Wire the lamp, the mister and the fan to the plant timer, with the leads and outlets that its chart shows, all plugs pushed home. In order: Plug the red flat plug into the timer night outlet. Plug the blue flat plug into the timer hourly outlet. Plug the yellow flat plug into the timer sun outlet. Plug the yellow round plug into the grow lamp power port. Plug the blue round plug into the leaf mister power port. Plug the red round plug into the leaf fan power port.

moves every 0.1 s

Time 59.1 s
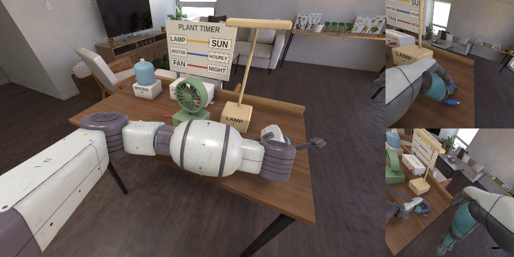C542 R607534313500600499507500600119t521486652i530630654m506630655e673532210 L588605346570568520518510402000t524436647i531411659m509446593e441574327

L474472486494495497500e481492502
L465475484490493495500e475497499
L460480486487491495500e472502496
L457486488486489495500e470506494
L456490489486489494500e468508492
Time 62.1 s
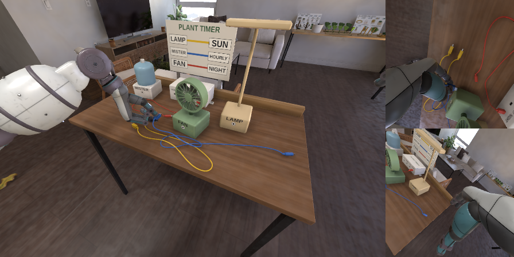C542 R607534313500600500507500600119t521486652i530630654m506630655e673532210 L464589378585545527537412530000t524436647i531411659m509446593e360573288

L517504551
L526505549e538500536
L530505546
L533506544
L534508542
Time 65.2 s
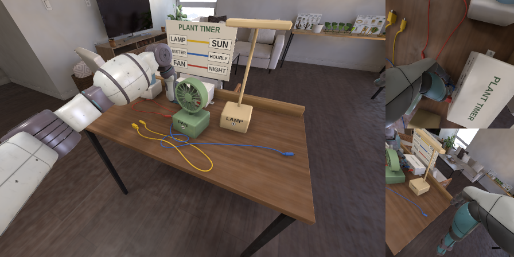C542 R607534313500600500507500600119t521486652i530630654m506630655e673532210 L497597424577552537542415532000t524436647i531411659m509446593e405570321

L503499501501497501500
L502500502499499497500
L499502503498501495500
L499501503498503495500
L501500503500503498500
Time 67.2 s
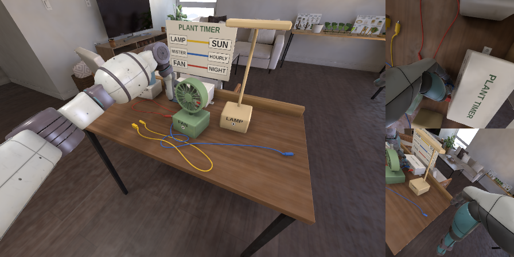C542 R607534313500600500507500600119t521486652i530630654m506630655e673532210 L497597426582549530541414530000t523433645i531409659m509446593e407569322

L505501499507497504500
L507501499504491505500
L508500500500489504500
L508499501497489502500
L506499502496493499500
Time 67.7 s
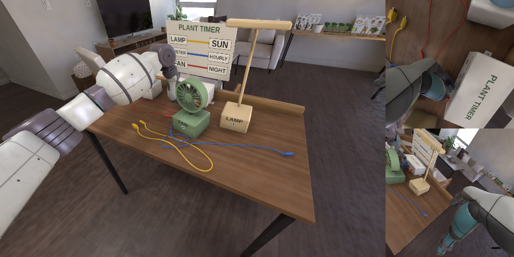C542 R607534313500600500507500600119t521486652i530630654m506630655e673532210 L498597425573553542543416532000t523433645i531409659m509446593e407569322

L504500503496498497500
L502501504498504497500
L501501504501508497500
L501501504502507498500
hold
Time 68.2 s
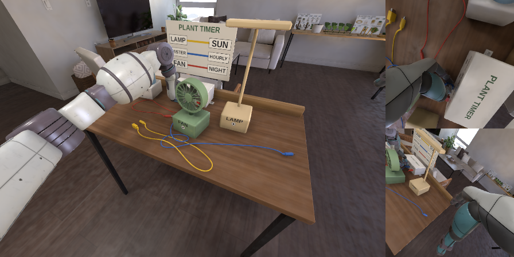C542 R607534313500600500507500600119t521486652i530630654m506630655e673532210 L498597426577552537541415533000t523432645i531409659m509446593e408570322

hold
L502501504499505497500
L501501506499510494500
L502502505502508497500
L504503502506503501500
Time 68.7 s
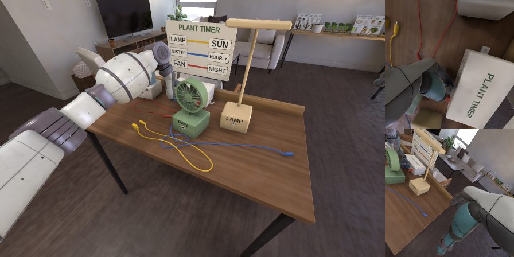C542 R607534313500600500507500600119t521486652i530630654m506630655e673532210 L498597426582549529541414529000t523432645i531409659m509446593e409570322

L507501500507496504500e492500497
L508501499505490505500
L510500500501487505500
L510500501497488503500
L508499503494492499500
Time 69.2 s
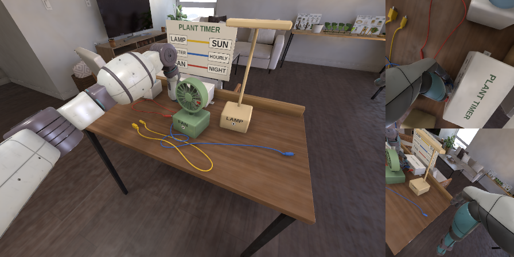C541 R607534313500600500507500600119t521486652i530630654m506630655e673532210 L499597426572554543543416533000t523431644i531408659m509446593e408569322

L505499505493498496500
L502500506494505494500
L501501506497510493500
L500502505501513494500
L500502504504513496500
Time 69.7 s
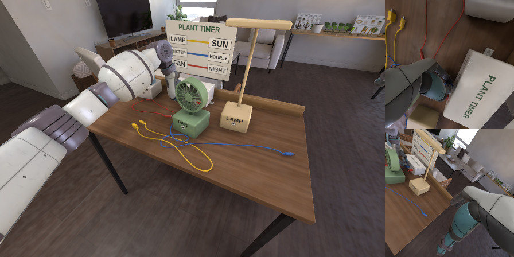C542 R607534313500600500507500600119t521486652i530630654m506630655e673532210 L498596427580551532540416536000t523431644i531408659m509446593e411568323

L502503503507508499500
L504502501507502502500
L506501500504496503500
L507501500500491502500
L507501501
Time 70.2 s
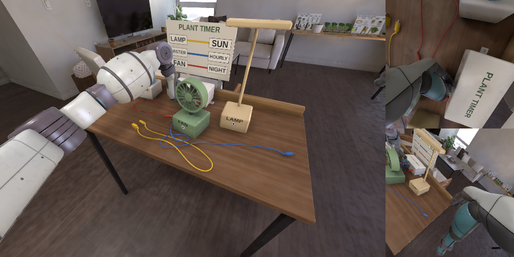C542 R607534313500600500507500600119t521486652i530630654m506630655e673532210 L498597427579551535542415530000t523431644i531408659m509446593e409569323

L506501502499497500500e502497501
hold
hold
L503501500
L502501499
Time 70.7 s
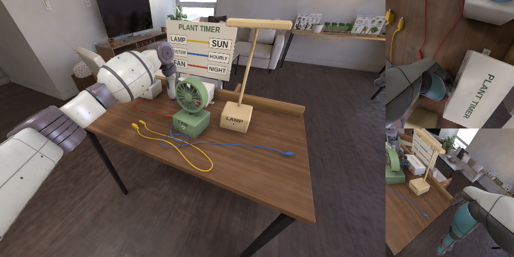C542 R607534313500600500507500600119t521486652i530630654m506630655e673532210 L499596427577552537542415533000t524431644i531408659m509446593e409568323

L501501498
L501501497
L500501497
L500502497
hold
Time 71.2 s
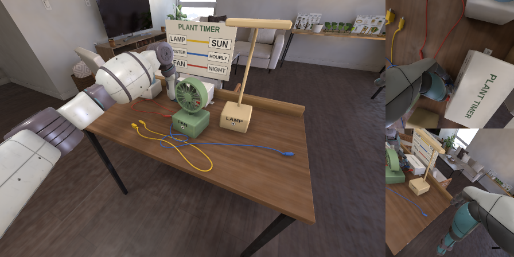C542 R607534313500600500507500600119t521486652i530630654m506630655e673532210 L498597425578551537541415532000t525433645i531410659m509446593e407569322

L500501499
hold
hold
Lt498508504i500499500
Lt497512505i500499500
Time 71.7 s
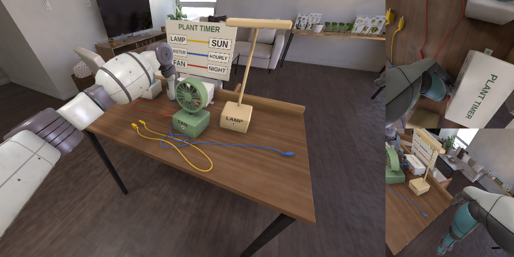C542 R607534313500600500507500600119t521486652i530630654m506630655e673532210 L498597425578551537541415532000t524435646i531410659m509446593e407569322

Lt497515506i500501500
Lt499507503i500501500
Lt501497499
Lt503489495
Lt503486493
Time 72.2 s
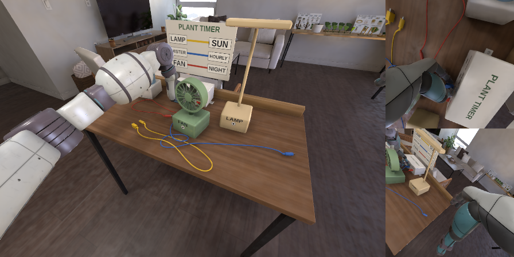C542 R607534313500600500507500600119t521486652i530630654m506630655e673532210 L498597425578551536541415532000t523441649i531410659m509446593e407569322

Lt501494497
Lt500499500
Lt500502501
Lt499502501
Lt499502501
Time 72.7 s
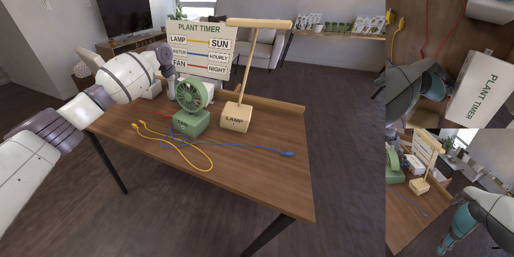C542 R607534313500600500507500600119t521486652i530630654m506630655e673532210 L498597425578551536541415532000t524438647i531409659m509446593e407569322

L500500500500500499500
L499500499499500496500
L498500498497500493500
L497501497496500491500
L497501497496500491500t501499500
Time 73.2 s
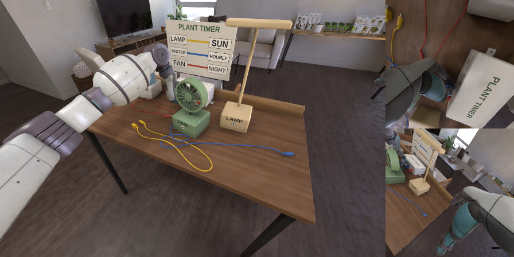C542 R607534313500600500507500600119t521486652i530630654m506630655e673532210 L498597424582546535534413535000t523439648i531409659m509446593e405572320

L497502497496500492500
L497501498497501493500t501498499
L498501499498501496500
Lt500498498
Lt500498498
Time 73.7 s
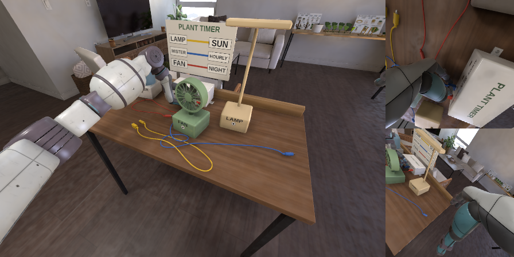C542 R607534313500600500507500600119t521486652i530630654m506630655e673532210 L497597423586540532526412539000t524438647i531409659m509446593e405575319

Lt500497498
Lt500497498
Lt500497499
L500501500i499492499
Lt500497500i499508498
Lt500499501i499509499
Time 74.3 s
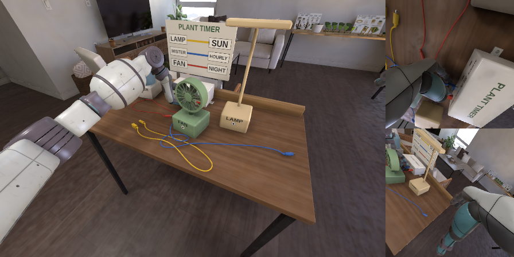C542 R607534313500600500507500600119t521486652i530630654m506630655e673532210 L497597423586540532526412539000t523435646i531407658m509446593e405575319

Lt499501502i499508500
L500500500t500502502
Li500504499
Lt501501499
Lt501503499
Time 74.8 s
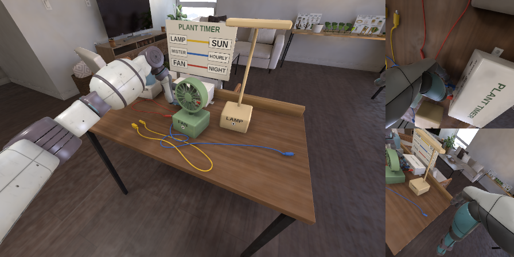C542 R607534313500600500507500600119t521486652i530630654m506630655e673532210 L497597423586540532526412539000t522439649i530412658m509446593e404575319

Lt501505500
hold
Lt502495499
Lt501494499
Lt501494499i499502499
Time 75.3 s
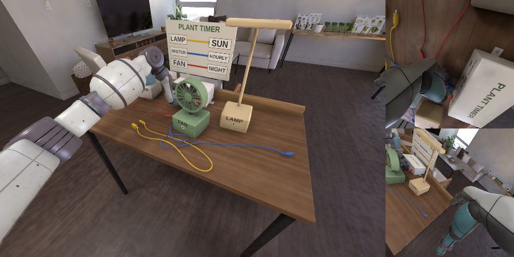C542 R607534313500600500507500600119t521486652i530630654m506630655e673532210 L497597423586540532526412539000t523441649i530413658m509446593e405575319

Lt501494498
Lt504485492
Lt505479487
Lt506477485
Lt506479486
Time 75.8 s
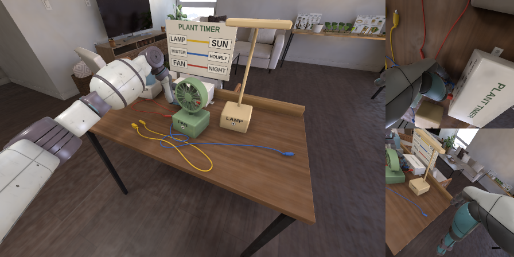C542 R607534313500600500507500600119t521486652i530630654m506630655e673532210 L497597423586540532526412539000t526429643i530406658m509446593e405575319

Lt505484491i500510499
Lt502492497
hold
hold
hold
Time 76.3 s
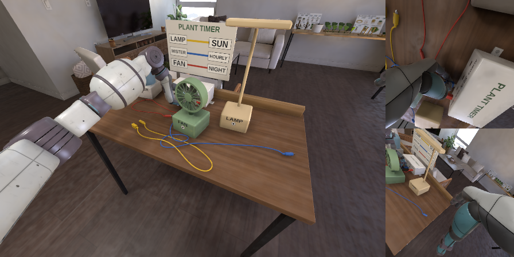C542 R607534313500600500507500600119t521486652i530630654m506630655e673532210 L497597423586540532526412539000t527426642i531404658m509445593e405575319

hold
hold
hold
hold
hold
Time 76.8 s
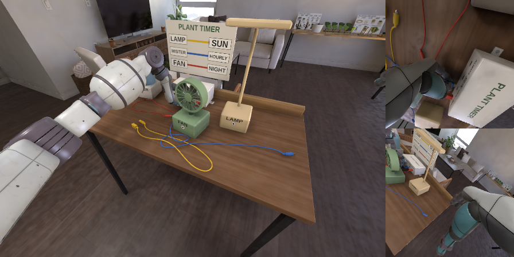C542 R607534313500600500507500600119t521486652i530630654m506630655e673532210 L497597423586540532526412539000t527426642i531403658m509446593e405575319

hold
hold
hold
hold
hold
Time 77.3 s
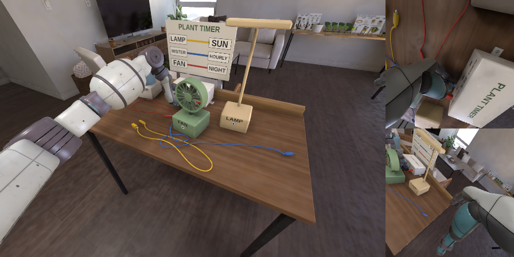C542 R607534313500600500507500600119t521486652i530630654m506630655e673532210 L497597423586540532526412539000t527426643i531404658m509446593e405575319

hold
hold
hold
hold
hold
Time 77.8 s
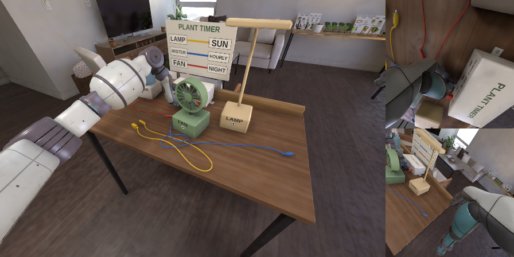C542 R607534313500600500507500600119t521486652i530630654m506630655e673532210 L497597423586540532526412539000t527426643i531404658m509446593e405575319

hold
L497499495503501501500
L494499491506503503500
L492499490510506505500
L494499491513509507500
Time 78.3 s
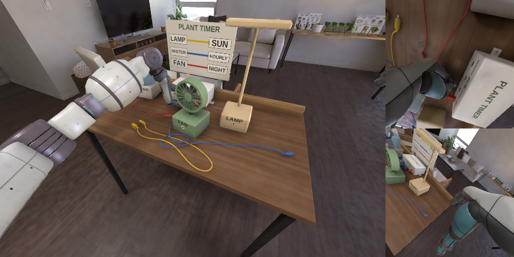C542 R607534313500600500507500600119t521486652i530630654m506630655e673532210 L495597420586540532531410530000t527426642i531404658m509446593e400576317

L495500492515510508500
L496500493516510508500e482498491
L494500494516509507500e481497491
L494500494515509507500
L493502494515509508500
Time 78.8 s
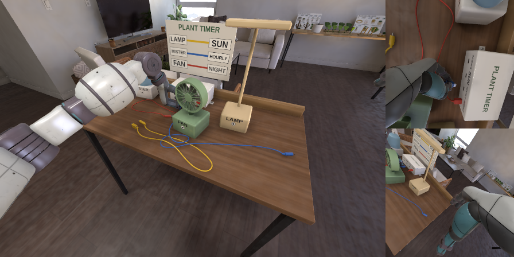C542 R607534313500600500507500600119t521486652i530630654m506630655e673532210 L492597417585544529546411498000t527426643i531404658m509446593e391575312

L494502495515510508500
L493502496515510507500
L493501497516509507500
L492502497516509507500
L492502498515509507500
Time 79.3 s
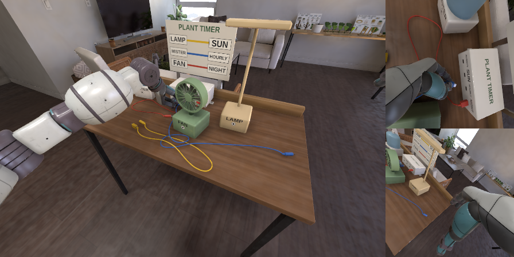C542 R607534313500600500507500600119t521486652i530630654m506630655e673532210 L489598415583548527555424466000t527426643i531404658m509446593e383576307

L492503499515509507500
L493503499516509507500e484499489
L492504499516510508500
L492504499515510508500
L492504499515509507500
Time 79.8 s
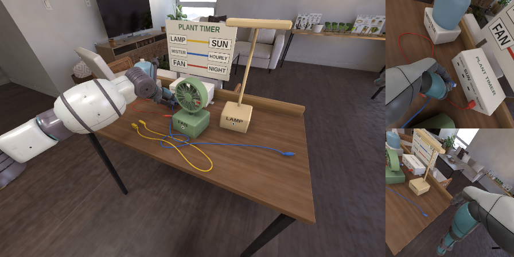C542 R607534313500600500507500600119t521486652i530630654m506630655e673532210 L484600414581553526556445437000t527426643i531403658m509446593e376576302

L491505500515509507500
L491505501516509507500
L492504502516509507500
L491505501516509507500
L491506501515510507500
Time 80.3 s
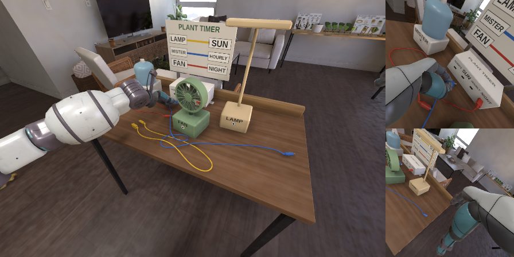C542 R607534313500600500507500600119t521486652i530630654m506630655e673532210 L480602415578556528549473417000t528426643i531404658m509446593e370578295

L491506502515510507500e489500489
L491506503516509507500e490501490
L492507502516509506500e491502490
L493509502515509506500e493505490
L493509503512508506500
